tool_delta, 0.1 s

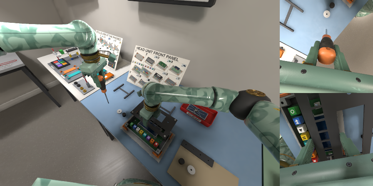R 51 482 266, 0 100 0, 64 0 77, 61. L -192 321 379, 1 100 0, -30 0 -95, 31. Base. Camera 573, 0 72 69, 100 0 0

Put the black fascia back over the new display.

R496464500500500500490 L500500500500500500469 B500500500
